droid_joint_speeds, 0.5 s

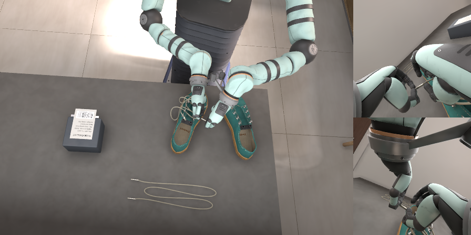R joints 51 7 -46 81 -6 -67 103, 616 78 109, 57 33 -75, 82 -15 56, 7, tips 15 26 91, 15 53 91, 6 37 62. L joints 58 38 -45 88 58 -73 73, 623 106 98, 9 -21 -97, -99 8 -11, 0, tips 14 -31 90, 16 -41 91, 5 -37 53. Torso joints 252. Base. Camera 1020 49 1014, -39 -5 -92, -28 96 6

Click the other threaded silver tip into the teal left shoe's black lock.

[0.09, -0.20, 0.04, -0.26, -0.02, -0.22, -0.02, 0.98, 0.000, 0.008, 0.000, 0.000, -0.010, 0.002, 0.000, 0.000, 0.000, 0.00, 0.00, 0.00, 0.00, 0.00, 0.00, 0.00, 1.00, 0.000, 0.000, 0.000, 0.000, 0.000, 0.000, 0.000, 0.000, 0.000, 0.000, 0.000, 0.000, 0.000]
